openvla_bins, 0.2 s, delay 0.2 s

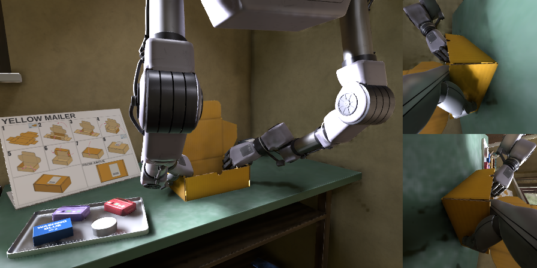R 118 140 985, -28 56 78, -90 13 -41, 11, tips 15 32 125, 21 57 124, 5 59 124, -12 57 121, -30 57 109. L -88 163 885, -34 58 74, -88 7 -47, 10, tips 14 -34 124, 22 -59 124, 5 -59 125, -12 -58 122, -30 -57 109. Base. Camera 1109, -3 -99 -17

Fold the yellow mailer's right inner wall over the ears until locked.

131 118 121 114 128 124 73 128 122 128 129 136 129 128 136 129 127 135 128 126 137 128 131 116 119 116 131 119 67 129 136 128 129 121 129 128 122 128 127 122 128 127 123 128 128 128 128
